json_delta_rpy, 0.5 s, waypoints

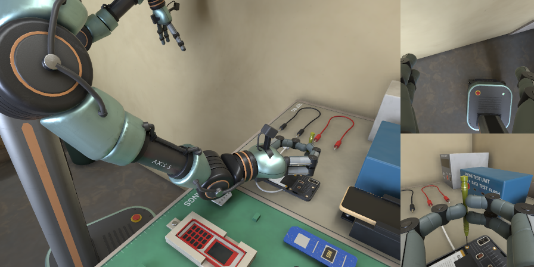R 381 -474 79, 98 -20 0, -20 -98 2, 0, tips 0 -10 130, 12 6 131, -12 6 131. L 439 242 161, 37 0 -93, 0 -100 0, 126, tips 0 75 145, 12 -74 147, -12 -74 147. Base. Camera -75 -741 398, 47 72 -51, 84 -55 0

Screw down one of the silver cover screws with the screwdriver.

{"right": {"position": {"x": -2.8, "y": -0.6, "z": -2.0}, "rotation": {"roll": -0.1, "pitch": 0.5, "yaw": -25.9}, "thumb": {"thumb_x": 0.0, "thumb_y": 17.0, "thumb_z": -10.0}, "index": {"index_x": 0.0, "index_y": -18.0, "index_z": -14.9}, "middle": {"middle_x": 0.0, "middle_y": -18.1, "middle_z": -16.9}}, "left": {"position": {"x": 0.7, "y": -0.5, "z": -0.2}}, "base": {"forward": 0.0, "left": 0.1, "turn_left": 0.0}}
